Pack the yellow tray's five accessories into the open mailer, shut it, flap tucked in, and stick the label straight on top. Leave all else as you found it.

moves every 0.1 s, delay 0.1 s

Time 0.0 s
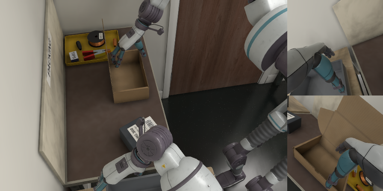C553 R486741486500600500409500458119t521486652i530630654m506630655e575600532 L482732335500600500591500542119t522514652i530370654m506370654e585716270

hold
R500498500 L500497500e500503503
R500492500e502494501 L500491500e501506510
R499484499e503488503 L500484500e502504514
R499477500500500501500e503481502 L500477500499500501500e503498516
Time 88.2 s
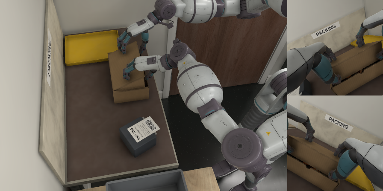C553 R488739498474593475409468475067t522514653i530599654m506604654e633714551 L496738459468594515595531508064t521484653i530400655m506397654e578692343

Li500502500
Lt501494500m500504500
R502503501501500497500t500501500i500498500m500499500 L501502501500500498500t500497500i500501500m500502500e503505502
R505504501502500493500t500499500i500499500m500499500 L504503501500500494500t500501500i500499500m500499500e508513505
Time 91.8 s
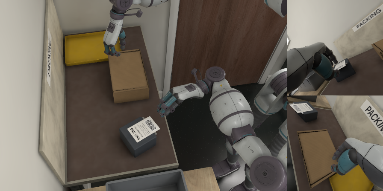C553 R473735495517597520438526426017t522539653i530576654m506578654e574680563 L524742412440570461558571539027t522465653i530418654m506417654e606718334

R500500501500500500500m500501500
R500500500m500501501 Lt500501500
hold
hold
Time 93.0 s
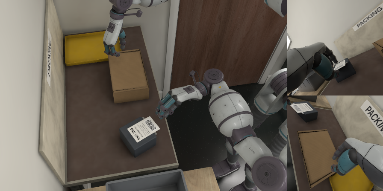C553 R473735495517597520438526426020t521538653i530578654m506578655e574680563 L522745411440569460557572539027t521466653i530418655m506418654e609720335

L478510485500500500500t500495500i500505500m500504500e524516504
L481504486t500495500i500505500m500504500e513508501
L486503490t500495500i500505500m500504500
L492501495t500495500i500505500m500504500
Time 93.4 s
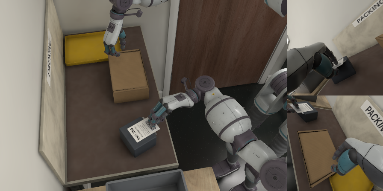C553 R473735495517597520438526426020t521538653i530578654m506578655e574680563 L513749405441570459558572539014t522459653i530425655m506423654e618726337

L497500498t500495500i500505500m500504500
Lt500495500i500505500m500504500
Lt500495500i500501500m500504500
Lt500494499i500500499m500505500
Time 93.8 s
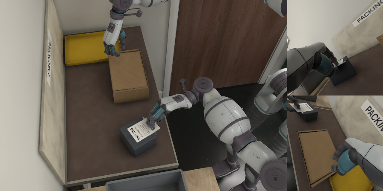C553 R473735495517597520438526426020t521538653i530578654m506578655e574680563 L512749404440569459557572539006t522455654i530428655m506428654e618726336

Lt500496498i500505498m500501499
Lt500494497i500507498
L499501499
L498495498
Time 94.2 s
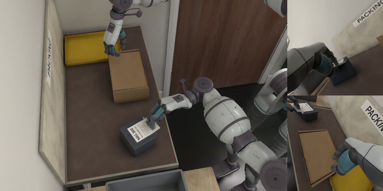C553 R473735495517597520438526426020t521538653i530578654m506578655e574680563 L512749404440569459557572539003t522452653i530429655m506428654e618726336

L496490497t500496499m500501500
L494485496t500496499m500501500
L493482495t500495499i499504499m500501500e493493495
L490477494i499505499e490491494
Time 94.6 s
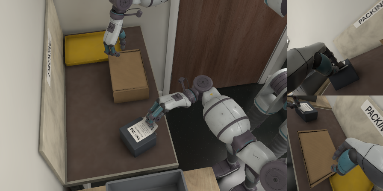C553 R473735495517597520438526426020t521538653i530578654m506578655e574680563 L510744403441569459557572539000t522450652i530432654m506429654e617725335

L487471492i499505498m500501499e489490493
L488463493t501495499i500506498e487489493
L490456498m500502499e484487496
L489462516500503500500e481489506
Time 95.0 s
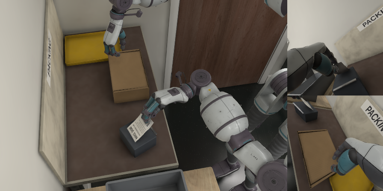C553 R473735495517597520438526426020t521538653i530578654m506578655e574680563 L505730400441569460557572539000t521449652i530433654m506429653e612721332

L487475535500507500500e479492517
L486487546500509500500t501495498e480496524
L485493550500509501500e481496526
L486496551501509501500e483496528
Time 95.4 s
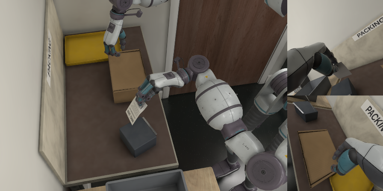C553 R473735495517597520438526426020t521538653i530578654m506578655e574680563 L500721415437570466561572533000t522449652i530433654m506429654e603717338

L487497550501510500500e484496528
L487498549501509500500e480490525
L487500549501509500500e479488525
L487500548500508500500e483490528
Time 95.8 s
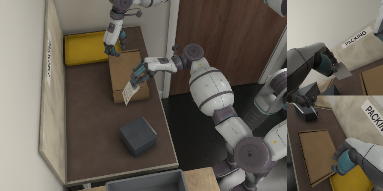C553 R473735495517597520438526426020t521538653i530578654m506578655e574680563 L494719437433569474565572526000t522449652i530433654m506430653e595714350

L488503546500507500500e488495531
L488503545501506500500e490495532
L488503545501506500500e491494533
L488503545501506500500e496499536
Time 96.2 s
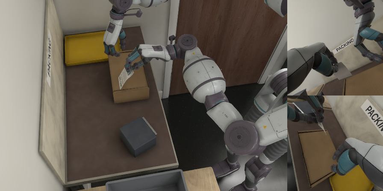C553 R473735495517597520438526426020t521538653i530578654m506578655e574680563 L488720457431570481567572519000t522449652i530433654m506430653e589711364

L488505544501506500500
L490505538501505500500
L492502529501504500500
L496502516501503500500
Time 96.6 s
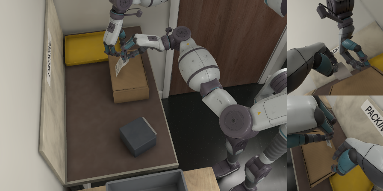C553 R473735495517597520438526426020t521538653i530578654m506578655e574680563 L483721475430570486568572515000t522449652i530433654m506430653e587710379

hold
L500500499
hold
L500501500
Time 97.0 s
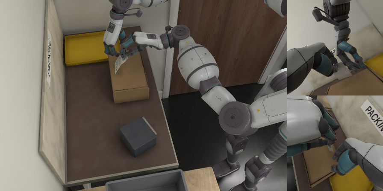C553 R473735495517597520438526426020t521538653i530578654m506578655e574680563 L482722478429570488568572514000t522449652i530433654m506430653e587709382

L501507502501496501500
L502513503503493501500
L507516504e507505512
L512517503e507506503
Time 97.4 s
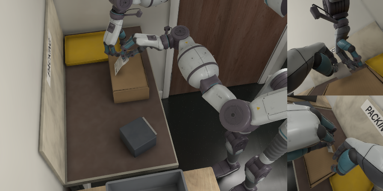C553 R473735495517597520438526426020t521538653i530578654m506578655e574680563 L483725478430570486567572520000t522449652i530433654m506430653e588710385

L514519501e508507500
L515521501e509509501
L513520502e508508501
L511520503
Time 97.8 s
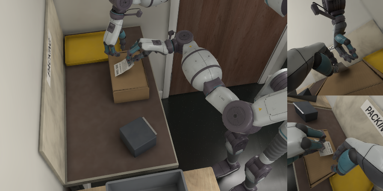C553 R473735495517597520438526426020t521538653i530578654m506578655e574680563 L489733479429569485566572520000t522449652i530433654m506430653e592713386

L508518502e514512505
L506515501e518514507
L503509500t501496499m500503499e512510505
hold
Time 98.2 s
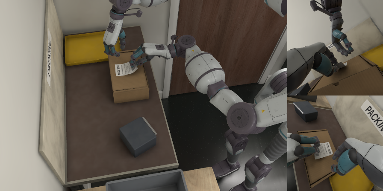C553 R473735495517597520438526426020t521538653i530578654m506578655e574680563 L492740480430569485567572520000t522449652i530433654m506430653e597718388

hold
hold
R502502488 L500500502500497500500
R504505475 L500500503501496500500
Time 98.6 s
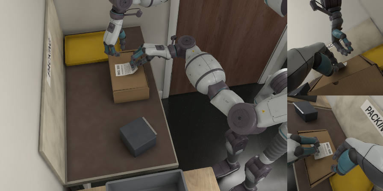C553 R473735495517597520438526426020t521538653i530578654m506578655e574680563 L492741480430569485566572521000t522450652i530434654m506430653e598719388

R506507466 L500499503501497500500
R505508465
R504512476
R502515489
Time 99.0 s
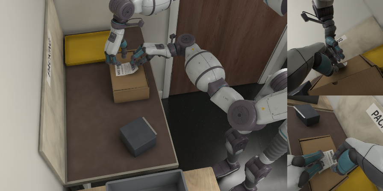C553 R475738480517597520438526426020t521538653i530578654m506578655e571685558 L492741480430570483566572524000t521450652i530434654m506430654e599719392

R501514498
R500511500
R500508500 L500500500
R500506500
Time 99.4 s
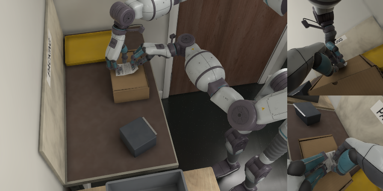C553 R475744479517597520438526426020t521538653i530577654m506578655e571688556 L492741480430570483566572524000t521450652i530434654m506430654e599719391

hold
Ri500502501m500501500
hold
Rm500502500
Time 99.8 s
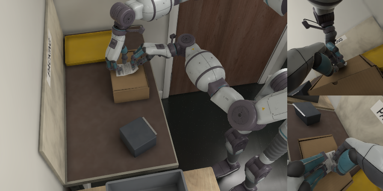C553 R475744479516597519438525426019t521538653i530576654m506577654e572688555 L492741480430570483566572524000t522450652i530434654m506431653e599719392

Ri500503501
hold
Ri500504502 L499500500
L498500500
Ri499505502
